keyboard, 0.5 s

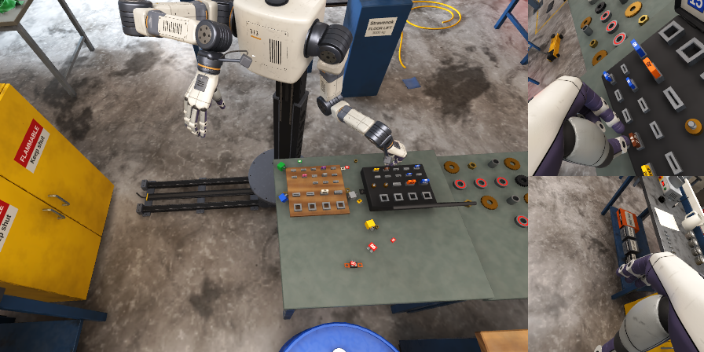R -178 639 569, 0 100 0, -46 0 -89, 96, tips 15 -12 123, 21 106 124, 4 106 125, -13 107 122, -28 104 102. L 488 1039 653, 1 100 1, -100 1 -4, 0, tips 15 -37 124, 16 -56 126, 6 -44 75, -10 -40 66, -22 -39 59. Base. Camera 2019, -3 86 50, 100 4 0

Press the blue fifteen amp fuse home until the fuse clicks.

L> d29 r2 w1 k1 e17 z7 thumb 0 6 0 index 0 -6 0
